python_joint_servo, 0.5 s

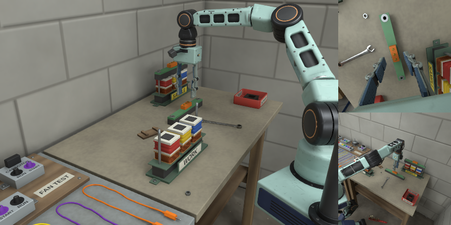R joints 34 54 68 70 -49 85 -87, 621 -1 104, 0 0 -100, 91 41 0, 52. Torso joints 220. Base. Camera -319 717 530, 76 -51 -40, -56 -83 0
arm.servo_j([0.588, 0.949, 1.186, 1.227, -0.858, 1.476, -1.511])
arm.gripper.move(0.052)
torso.move(0.220)
base.move(0.000, 0.000, 0.000)

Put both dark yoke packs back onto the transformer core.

arm.servo_j([0.595, 0.965, 1.161, 1.285, -0.880, 1.411, -1.486])
arm.gripper.move(0.046)
